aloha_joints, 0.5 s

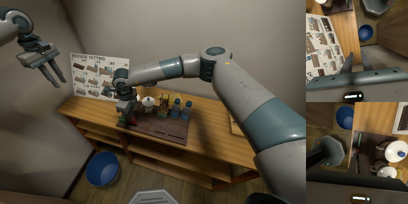R joints 88 5 -101 96 -93 79 23, 527 89 100, 0 -1 -100, 93 -36 0, 5. L joints 94 56 -81 90 92 -102 104, 632 418 276, 0 0 -100, -93 36 0, 30. Torso joints 731. Base. Camera 135 -2 654, 67 -5 -74, -7 -100 0
[1.638, 0.973, -1.422, 1.572, 1.605, -1.774, 1.808, 0.23, 1.540, 0.084, -1.763, 1.675, -1.624, 1.383, 0.394, 0.04, 0.731, 0.000, 0.000, 0.000]

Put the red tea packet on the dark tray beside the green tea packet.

[1.641, 0.972, -1.421, 1.570, 1.607, -1.777, 1.806, 0.23, 1.529, 0.079, -1.777, 1.670, -1.641, 1.364, 0.396, 0.05, 0.730, 0.000, 0.000, 0.000]
